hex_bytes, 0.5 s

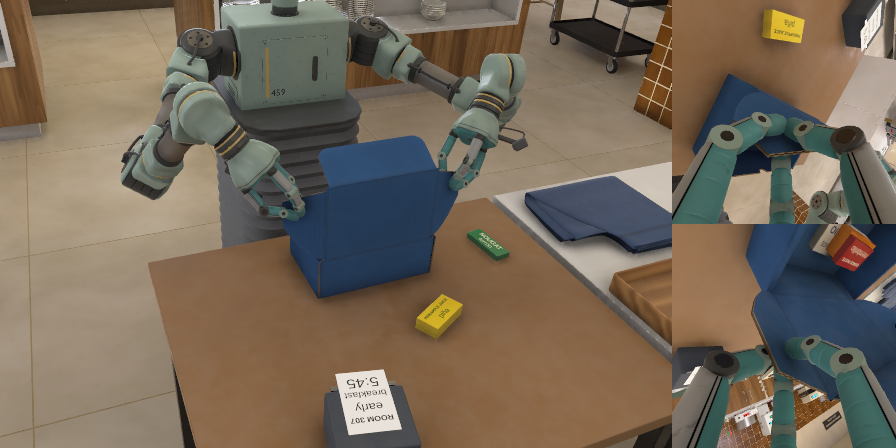R -43 619 960, 68 72 -11, 72 -63 30, 0, tips 0 -8 146, 11 3 146, -5 2 146. L 254 619 1081, -40 72 -56, 13 -56 -82, 1, tips 0 8 145, 9 -1 146, -5 -7 146. Base. Camera 815, 2 56 83, 100 -4 0

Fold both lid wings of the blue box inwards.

8DB8A38508727A9C2AFFF80080080080080080080080080070A79284D7EB8863E4FFF8008008008008008007EF808805800800800
